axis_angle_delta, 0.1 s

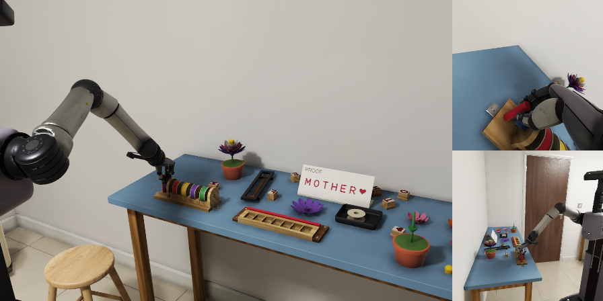R 618 -169 68, 7 9 -99, 98 -19 5, 6, tips 12 30 104, 19 52 105, 5 44 103, -8 37 47. Base. Camera -695 -956 740, 87 35 -35, 36 -93 -5

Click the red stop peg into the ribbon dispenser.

position: -0.2 0.2 0.0; rotation: -0.84 -0.55 0.00 1.4; gripper: 0.0; thumb: 0.3 1.1 -0.4; index: -0.1 -1.0 -0.4; middle: 0.0 -0.1 0.0; ring: 0.0 0.0 0.0
base: 0.0 0.0 0.0
